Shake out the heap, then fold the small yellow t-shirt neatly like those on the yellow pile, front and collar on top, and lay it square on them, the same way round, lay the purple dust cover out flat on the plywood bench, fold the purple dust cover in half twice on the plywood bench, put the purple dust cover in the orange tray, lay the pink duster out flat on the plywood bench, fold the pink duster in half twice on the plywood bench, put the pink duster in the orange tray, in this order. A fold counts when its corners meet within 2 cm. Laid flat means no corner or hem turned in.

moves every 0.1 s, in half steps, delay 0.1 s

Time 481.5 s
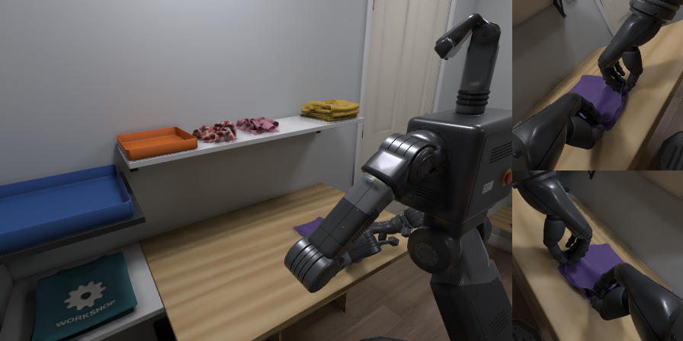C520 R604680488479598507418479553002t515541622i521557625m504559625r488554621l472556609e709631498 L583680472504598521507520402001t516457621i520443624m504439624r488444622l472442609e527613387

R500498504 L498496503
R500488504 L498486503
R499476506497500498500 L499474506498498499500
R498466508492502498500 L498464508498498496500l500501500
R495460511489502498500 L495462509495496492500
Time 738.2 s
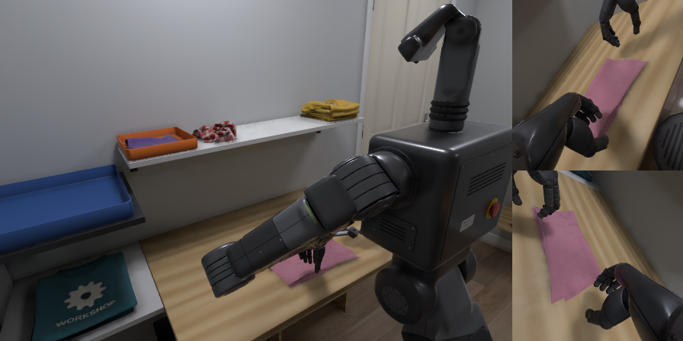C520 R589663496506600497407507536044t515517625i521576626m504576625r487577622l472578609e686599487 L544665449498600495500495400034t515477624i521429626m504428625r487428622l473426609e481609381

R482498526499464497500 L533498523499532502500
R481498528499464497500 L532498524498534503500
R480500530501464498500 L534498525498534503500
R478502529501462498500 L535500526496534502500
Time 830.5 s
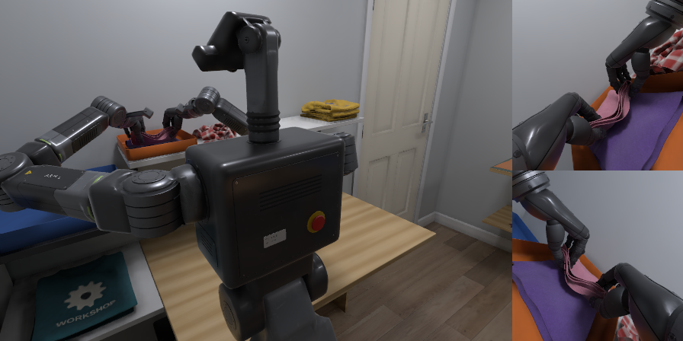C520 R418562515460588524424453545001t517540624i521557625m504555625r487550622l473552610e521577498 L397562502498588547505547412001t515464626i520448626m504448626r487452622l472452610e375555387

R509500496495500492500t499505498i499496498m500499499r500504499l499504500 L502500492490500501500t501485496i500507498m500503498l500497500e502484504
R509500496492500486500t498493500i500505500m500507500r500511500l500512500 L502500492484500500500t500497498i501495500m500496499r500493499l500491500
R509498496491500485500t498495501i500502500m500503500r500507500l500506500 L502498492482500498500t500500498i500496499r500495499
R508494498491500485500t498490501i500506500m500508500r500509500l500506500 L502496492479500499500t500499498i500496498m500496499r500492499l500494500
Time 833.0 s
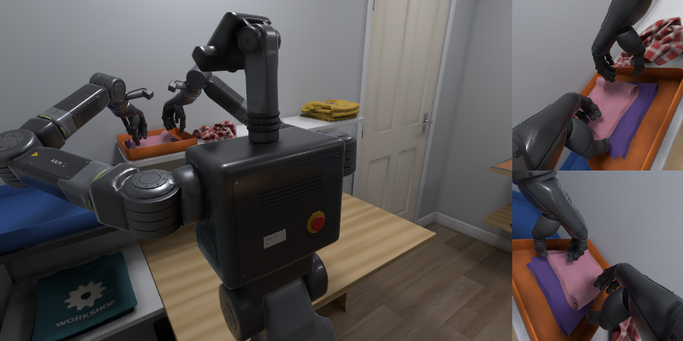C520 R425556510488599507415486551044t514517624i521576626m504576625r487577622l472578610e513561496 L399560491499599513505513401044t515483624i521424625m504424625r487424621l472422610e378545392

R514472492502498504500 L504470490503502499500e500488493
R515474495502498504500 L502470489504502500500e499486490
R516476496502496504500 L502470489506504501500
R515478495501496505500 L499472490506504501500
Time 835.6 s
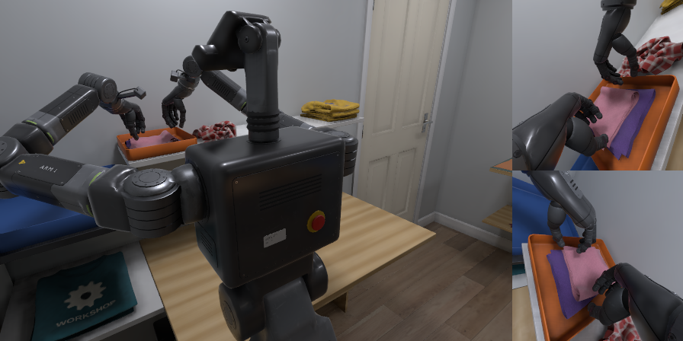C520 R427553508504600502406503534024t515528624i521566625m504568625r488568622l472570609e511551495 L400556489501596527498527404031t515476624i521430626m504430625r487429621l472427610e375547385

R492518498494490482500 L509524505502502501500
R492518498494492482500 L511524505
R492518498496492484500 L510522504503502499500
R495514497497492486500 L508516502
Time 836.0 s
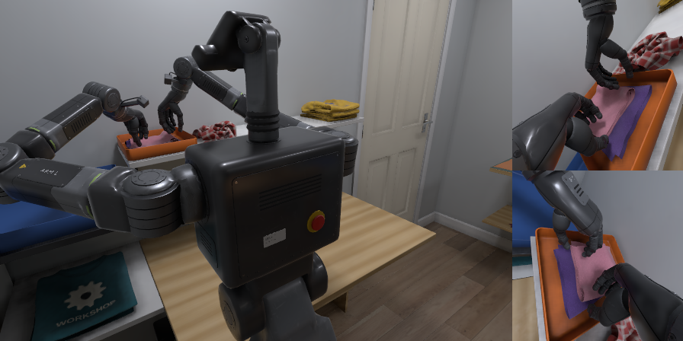C520 R425558507517599499405516527026t515526624i521567625m504567625r488568622l472570609e505548491 L401561491501596528497528404032t515477625i521430626m504430625r487429621l472427610e375550385

R498508499498494492500e487482487 L505512503502500501500
R501504498499498495500 Le500500500
hold
R505496499500500500500
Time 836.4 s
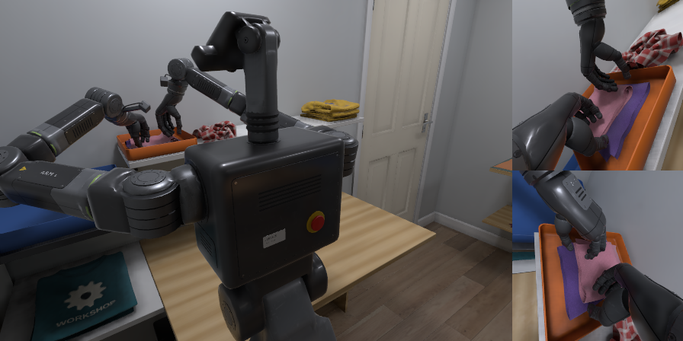C520 R424560507523597498406523524026t515526624i521568625m504567625r488568622l472570609e502545488 L401564491501596529496529404032t515477625i521430626m504430625r487429621l472427610e374552385

R504498500
R503498499
R503500499 L503500499
R504504498 L503502499
R505508499 L504504498
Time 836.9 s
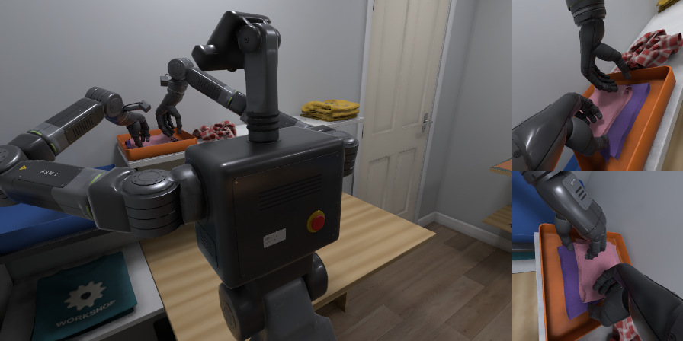C520 R424560507523597498405523523026t515526624i521568625m504567625r488568622l472570609e502544488 L401564491501596529496529404032t515477625i521430626m504430625r487429621l472427610e374551385

R505508499 L505504499
R505506499 L504504500
R505508499 L504506500
R505508499 L503506499
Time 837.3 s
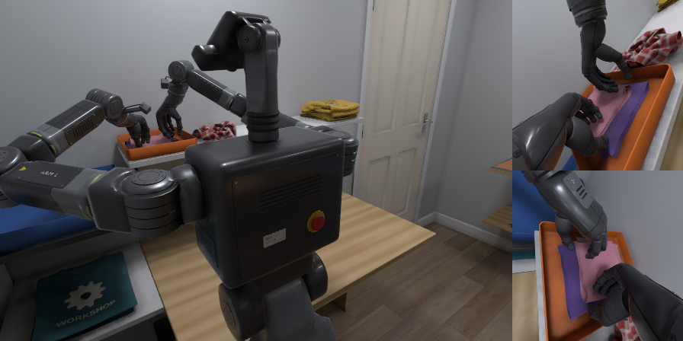C520 R424561507523597498405523523026t515526624i521568625m504567625r488568622l472570609e503546489 L401565491501596529496529404032t515477625i521430626m504430625r487429621l472427610e374552384

R505508499 L504506498
R503496499 L503498499
Lt500501500
hold
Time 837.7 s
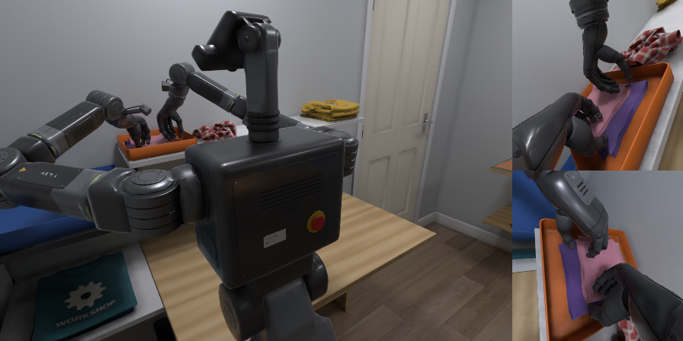C520 R425563507523597498406523524026t515526624i521568625m504567625r488568622l472570609e503547490 L401566491501596529496529404031t515476624i521430626m504430625r487429621l472427610e374552384

hold
Lt500501500
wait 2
R504502498
R505506496
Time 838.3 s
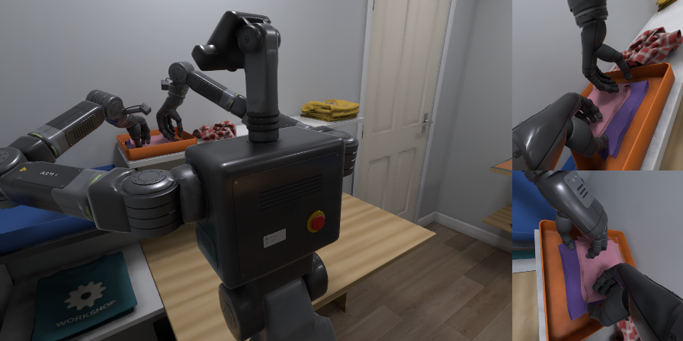C520 R424562507523597498405523524026t515526624i521568625m504567625r488568622l472570609e503547489 L401566491501596529496529404032t515476624i521430626m504430625r487429621l472427610e374552384

R503508495 Lt500501500
R503506495
R502504497
hold
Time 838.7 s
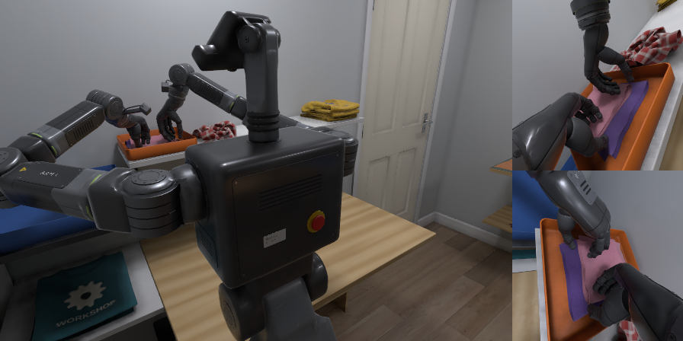C520 R424564507523597498405523524026t515526624i521568625m504567625r488568622l472570609e503548490 L401566491501596529496529404032t515477624i521430626m504430625r487429621l472427610e374552384

hold
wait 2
R505498499
R507498500 Lt500502500
R508498502
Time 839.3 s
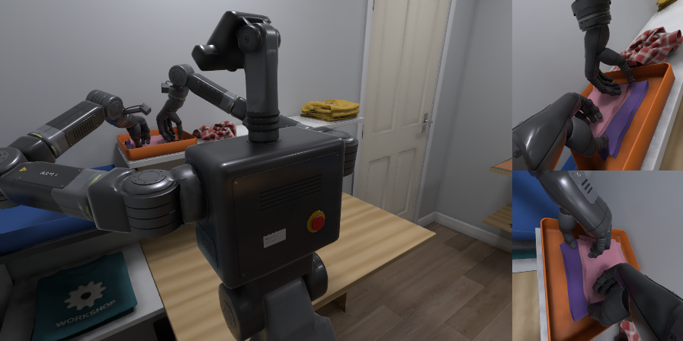C520 R424564507523597498405523523026t515526624i521568625m504567625r488568622l472570609e503549490 L401566491501596529496529404032t515477624i521430626m504430625r487429621l472427610e374552384

R508498502
R508498502
R509498501
R509498501
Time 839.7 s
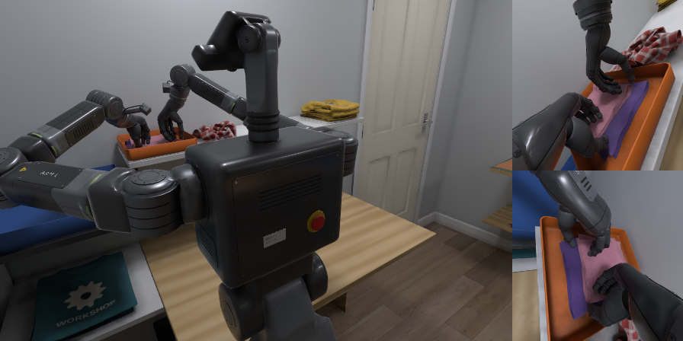C520 R425564507523597498405523524026t515526624i521568625m504567625r488568622l472570609e504549490 L401566491501596529496529404032t515477624i521430626m504430625r487429621l472427610e374552384

R509498501
R508498502 Lt500501501
R508500502
R509500501
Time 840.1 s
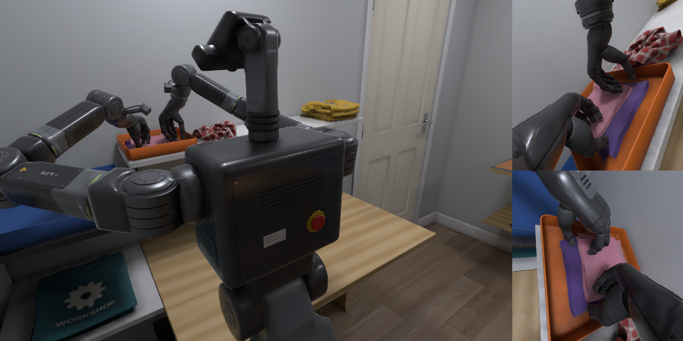C520 R426564508523597498405523524026t515526624i521568625m504567625r488568622l472570609e505549491 L401566491501596529496529404032t515477624i521430626m504430625r487429621l472427610e374552384

R509498501
hold
hold
hold
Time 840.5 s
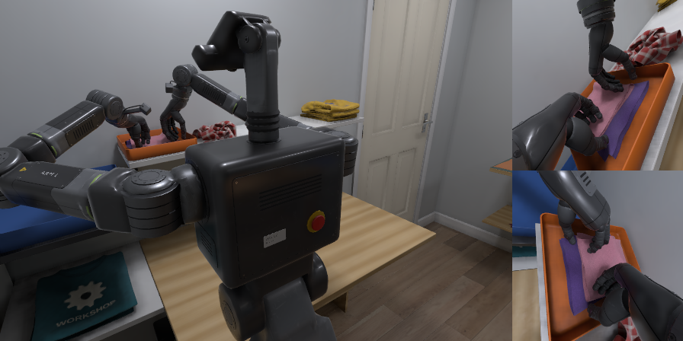C520 R427565508523597498405523524026t515526624i521568625m504567625r488568622l472570609e506550492 L401566491501596529496529404032t515477625i521430626m504430625r487429621l472427610e374552384

hold
R504498500
R506498501
R507498504 Lt499501500
hold
R505498503
R505498503 Lt500502499
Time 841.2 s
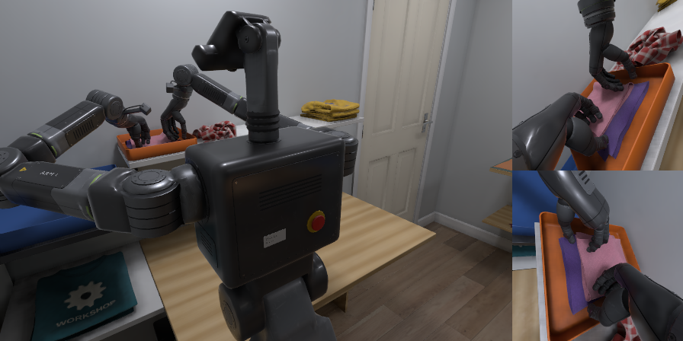C520 R427565509523597498405523524026t515526624i521568625m504567625r488568622l472570609e506550492 L401566491501596529496529404032t515476625i521430626m504430625r487429621l472427610e374552384

hold
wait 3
Lt500501501
L504496498
R505496499 L504486498
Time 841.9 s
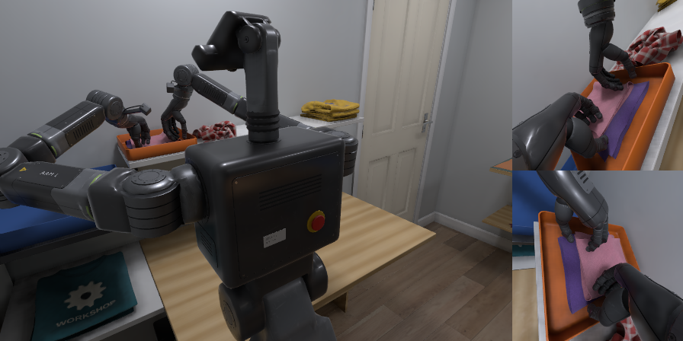C520 R427565509523597498405523524026t515526624i521568625m504567625r488568622l472570609e506550492 L401566491501596529496529404033t515477624i521430626m504430625r487429621l472427610e374552384

R504492498 L504472498
L503456499
R500494496 L500448496t500499500
R498496496 L493444489497498501500
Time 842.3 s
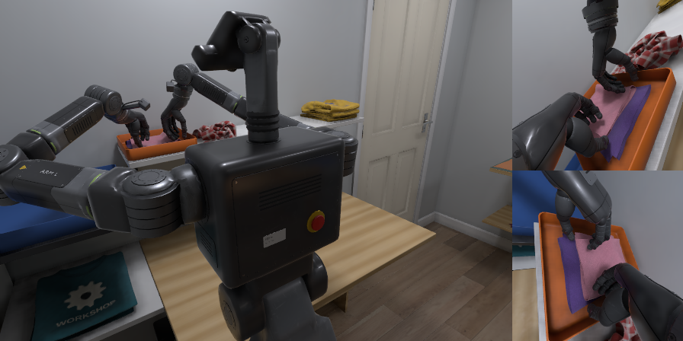C520 R427564509523597498405523524026t515526624i521568625m504567625r488568622l472570609e506549492 L401561491501596529496529404033t515478625i521430626m504430625r487429621l472427610e375550385

R494496494 L487442483
R495498492 L483450478497498501500
R495498492 L481458474497498501500t500503500i500497500m500497500r500497500l500497500
R496498495 L477468472497498501500t500505500i500495500m500495500r500494500l500495500
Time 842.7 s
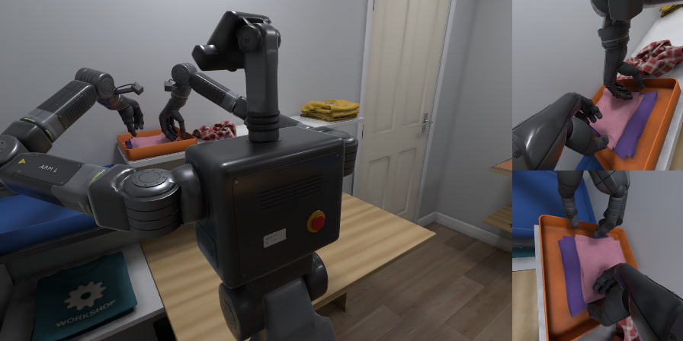C520 R426564508523597498405523523026t515526624i521568625m504567625r488568622l472570609e504549491 L398551488501596527497528404033t515477624i521430626m504430625r487429621l472427610e375546385

R496498495 L473476472497498501500m500495500
R496498495 L472482469
R495496492 L470484465498498499500e495494469
R495498492 L465486462
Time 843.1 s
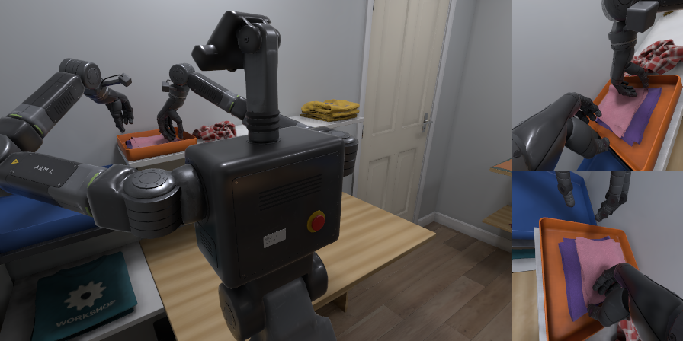C520 R424564507523597498405523523026t515526624i521568625m504567625r488568622l472570609e503548490 L392546482500597526499526403042t515482624i521425626m504424625r487424621l472422610e375545381

R497498493 L463490461
R496500495 L470494468497498501500
R496498495e500490496 L481496477
L493496489
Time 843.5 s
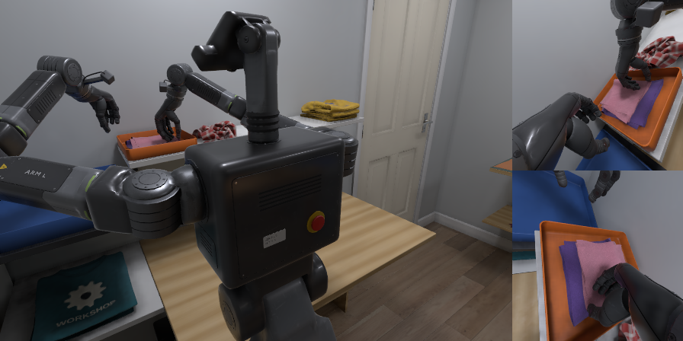C520 R423564506523597498406523524026t515526624i521568625m504567625r488568622l472570609e502548489 L384544475500597525500525403042t515482624i521425626m504424625r487423621l472422610e373545374

hold
hold
hold
hold
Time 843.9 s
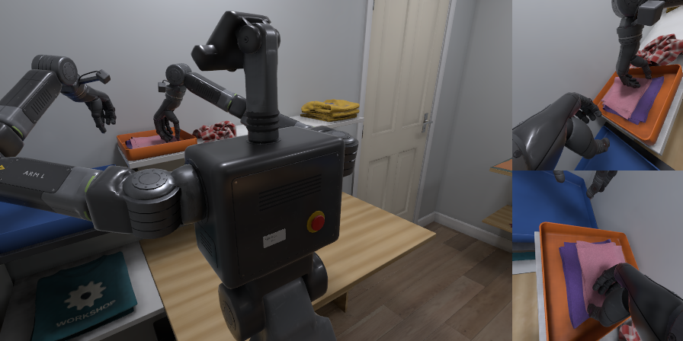C520 R422564506523597498405523524026t515526624i521568625m504567625r488568622l472570609e502546489 L383544473500597524500524403042t515482624i521425626m504424625r487423621l472422610e373545373

hold
hold
R504500498
hold
R503498499
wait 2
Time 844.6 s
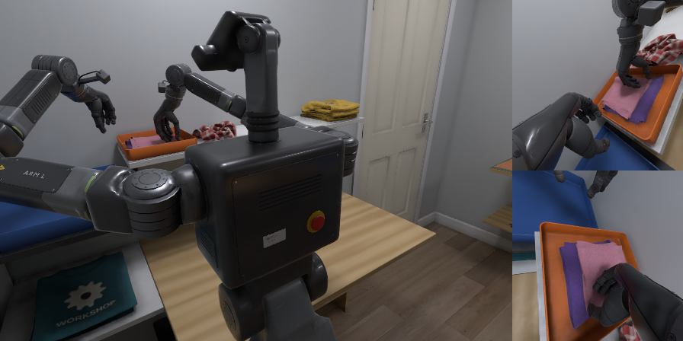C520 R422564506523597498405523524026t515526624i521568625m504567625r488568622l472570609e502547489 L383544473500597524500524403042t515482624i521425626m504424625r487423621l472422610e373545373

hold
R502500497
R500502496
R499502497e499494497
R499502497e501490498
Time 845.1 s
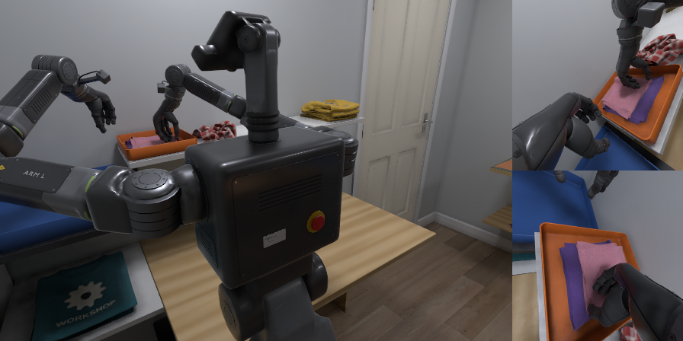C520 R421564505523597498405523523026t515526624i521568625m504567625r488568622l472570609e502547488 L383544473500597524500524403042t515482624i521425626m504424625r487423621l472422610e373545373

R499500497e499490497
R498498496e496486495
R497496498r500498500l500498500e497486493
R497498498t500504500i500498500m500499500r500494500l500494500e497488493
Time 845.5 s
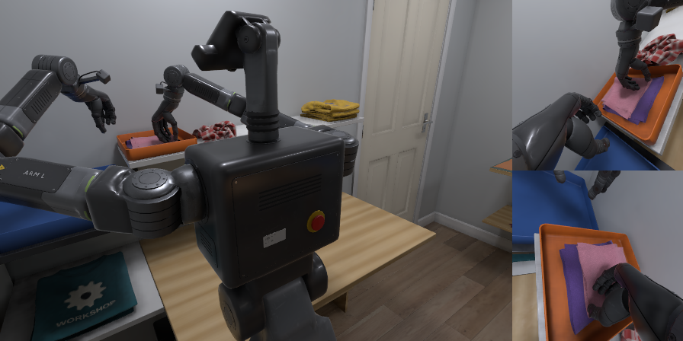C520 R420565505523597498405523524026t515526624i521568625m504567625r488568622l472570609e502545488 L383544473500597524500524403042t515482624i521425626m504424625r487423621l472422610e373545373

R497498498t501509498i500496499m500498499e495492492
R497498498i500496499m500497499e495490492
Rt500505499r500498500l500498500
Rt499493502i500503501m500502501r500505500l500505500
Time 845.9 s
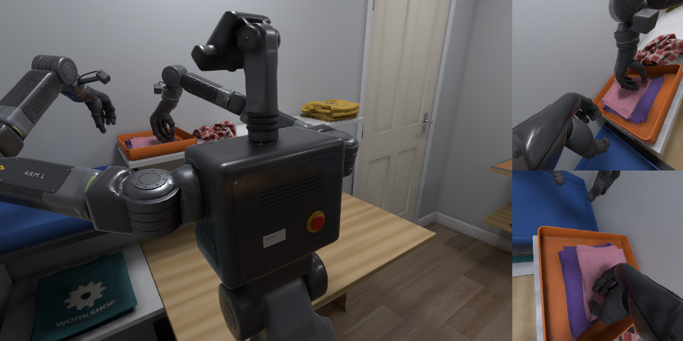C520 R419565505523597498405523524016t516534622i521564624m504565624r488562622l472565609e502542487 L383544473500597524500524403042t515482624i521425626m504424625r487423621l472422610e373545373

hold
hold
hold
hold
R504498498
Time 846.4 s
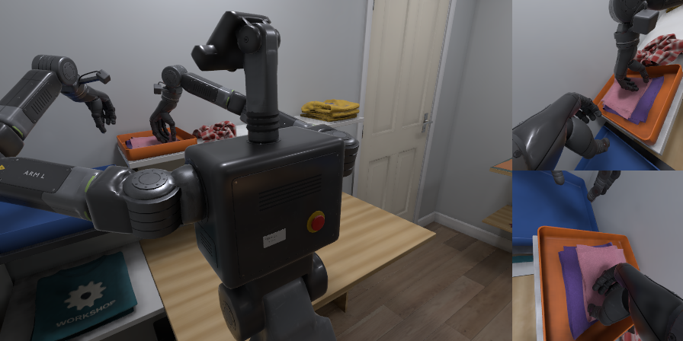C520 R419565505523597498405523524026t515527625i521567625m504567625r488568622l472570609e502542487 L383544473500597524500524403042t515482624i521425626m504424625r487423621l472422610e373545373

R502498497
R503500495e501494498
R503500495e503490499
R503500495e503492499
hold
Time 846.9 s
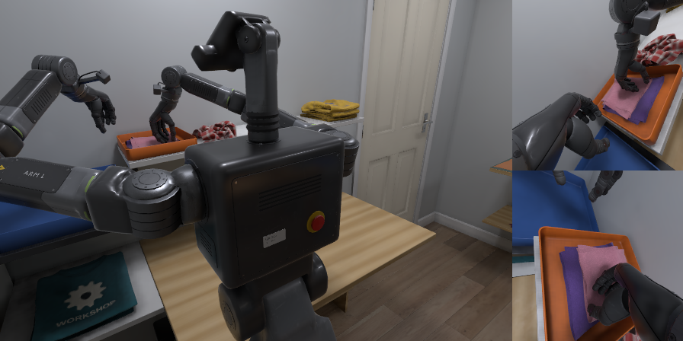C520 R419565504523597498405523524026t515527625i521567625m504567625r488568622l472570609e502541487 L383544473500597524500524403042t515482624i521425626m504424625r487423621l472422610e373545373

R504498500
hold
hold
hold
Ri500501500
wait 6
R501498498
R499498497
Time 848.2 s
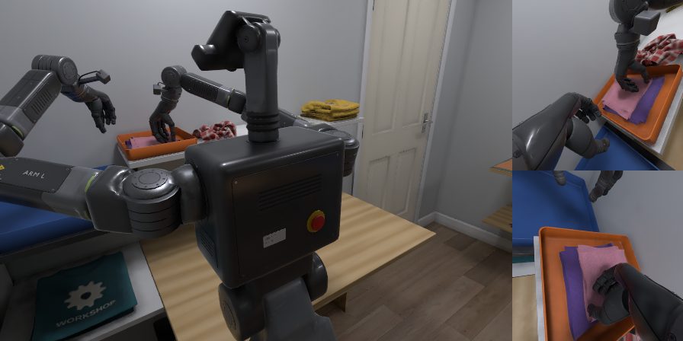C520 R419565504523597498405523524026t515526625i521567625m504567625r488568622l472570609e502541487 L383544473500597524500524403042t515482624i521425626m504424625r487423621l472422610e373545373

R498498496
R498498496e495490492
R498498496e495486492
R497498498e496488491
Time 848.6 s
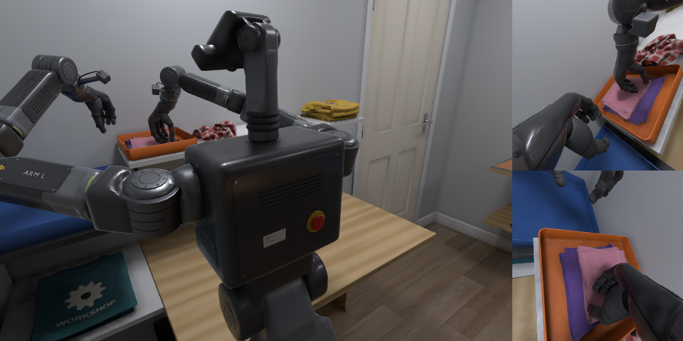C520 R418565504523597498405523523026t515526625i521567625m504567625r488568622l472570609e501540486 L383544473500597524500524403042t515482624i521425626m504424625r487423621l472422610e373545373

R498498496e494492491
R499498497e495492492
R501498498i500500501
hold
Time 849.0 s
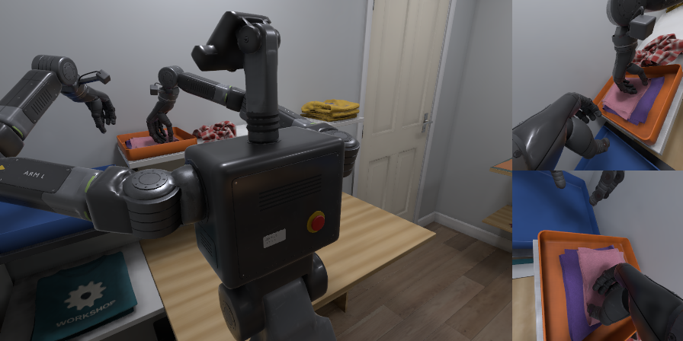C520 R416565503523597498405523523026t515526625i521567625m504567625r488568622l472570609e501538485 L383544473500597524500524403042t515482624i521425626m504424625r487423621l472422610e373545373

R503498499
hold
Ri501502500
hold
R502498497
R499498495e495492492
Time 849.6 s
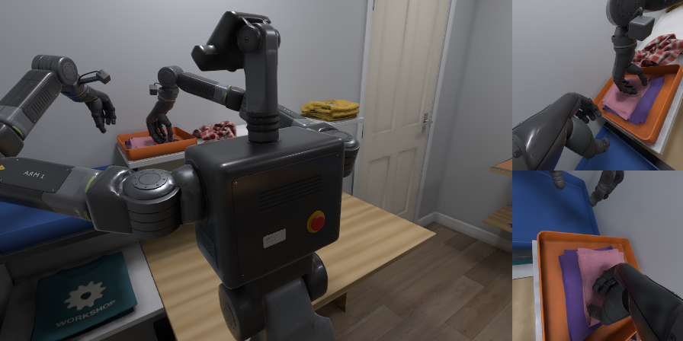C520 R416565504523597498405523524026t515526625i522567626m504567625r488568622l472570609e501537485 L383544473500597524500524403042t515482624i521425626m504424625r487423621l472422610e373545373

Ri500501500e494488491
R498496496
R498498496
R499498495i499501500e493492493
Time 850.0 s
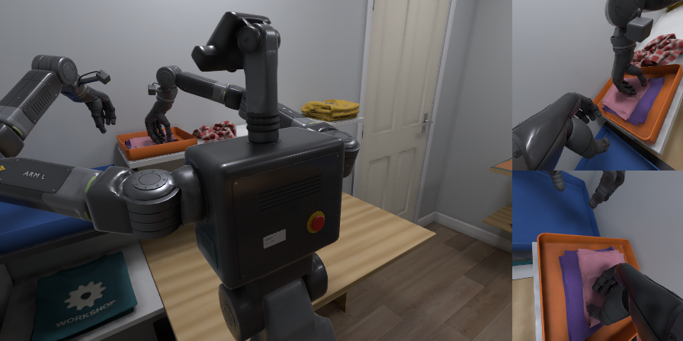C520 R415565503523597498405523524026t515526625i522567626m504567625r488568622l472570609e500536484 L383544473500597524500524403042t515482624i521425626m504424625r487423621l472422610e373545373

R502498497
hold
R504498500
hold
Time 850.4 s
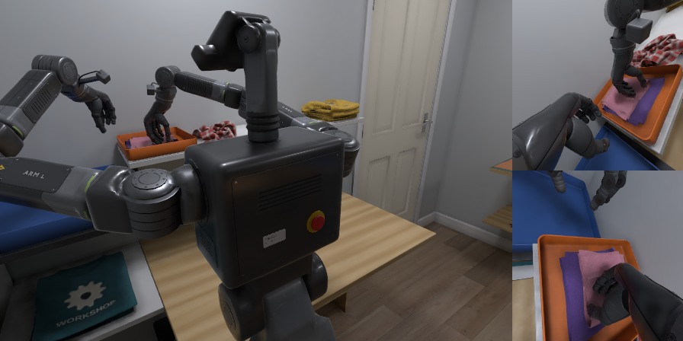C520 R414565502523597498405523523027t515526625i521568625m504567625r488568622l472570609e500534483 L383544473500597524500524403042t515482624i521425626m504424625r487423621l472422610e373545373

hold
R504496498i500499500
R502494497
R497494493
R494496491
